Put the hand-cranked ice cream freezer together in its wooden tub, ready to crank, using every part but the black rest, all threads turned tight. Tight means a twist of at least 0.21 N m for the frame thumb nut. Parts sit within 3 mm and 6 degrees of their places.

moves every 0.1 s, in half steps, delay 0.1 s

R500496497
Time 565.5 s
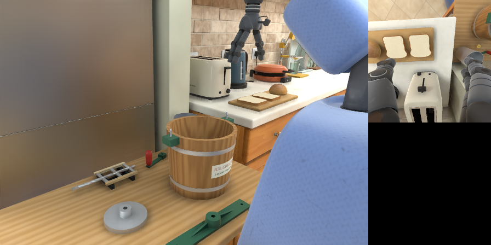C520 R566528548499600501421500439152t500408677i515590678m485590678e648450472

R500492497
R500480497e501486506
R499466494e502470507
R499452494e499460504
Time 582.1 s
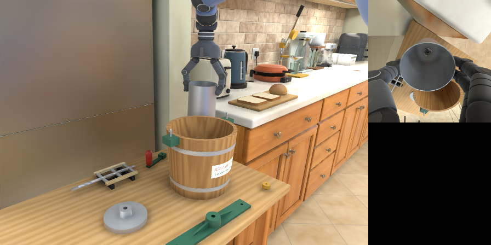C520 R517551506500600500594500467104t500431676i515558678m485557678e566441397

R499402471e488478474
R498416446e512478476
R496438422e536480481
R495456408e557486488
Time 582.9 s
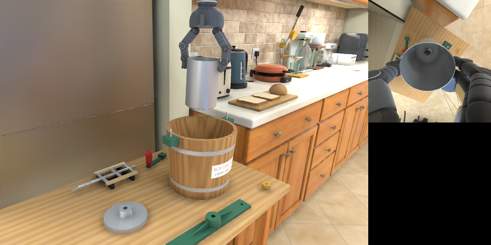C520 R515528474500600501594501466104t500431676i515558678m485557678e589430385

R492510411
R493514424
R497518441
R499522458e524522521
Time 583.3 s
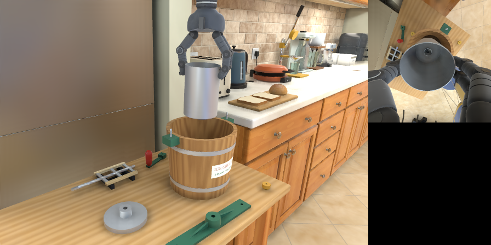C520 R513531460500600501594500466104t500431676i515558678m485557678e597430383

R500516475e518526527
hold
R501496496
hold
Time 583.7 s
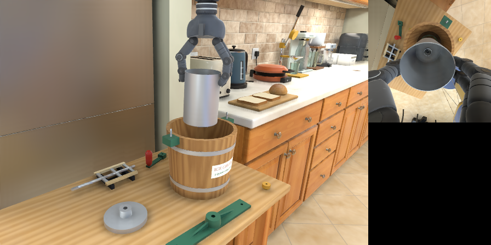C520 R513534456500600500594500466104t500431676i515558678m485557678e601433386

hold
hold
hold
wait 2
R502512499
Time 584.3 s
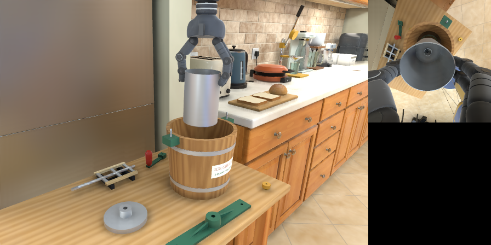C520 R513534456500600500594500467104t500431676i515558678m485557678e601433386

R504534499
R504554499
R502566499
R503578497
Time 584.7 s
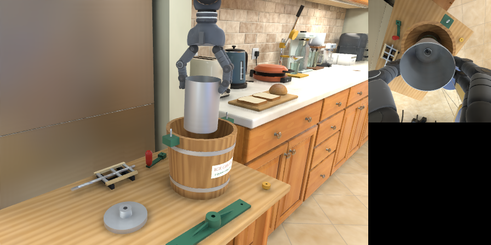C520 R514542456500600500594500466104t500431676i515558678m485557678e603436389

R503586497
R501588496
R501588496
R501584496
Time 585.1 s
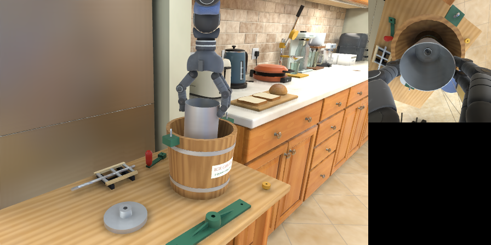C520 R514561456500600500594500466104t500431676i515558678m485557678e605446398

R501578496
R501564496
R501552496
R503536497
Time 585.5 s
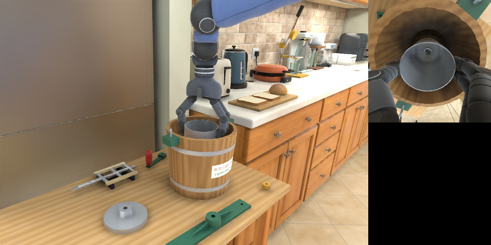C520 R514580456500600500594500466104t500431676i515558678m485557678e605455405

R503522497
R501508498
hold
hold
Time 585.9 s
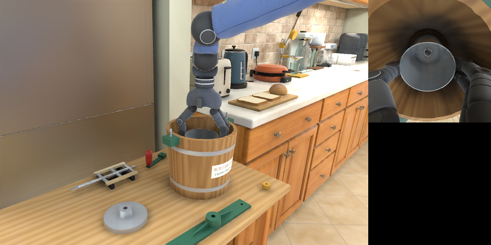C520 R514586456500600500594499466104t500431676i515558678m485557678e605458408

hold
R501496498
R501500498
R501504498
R501494498500500500500
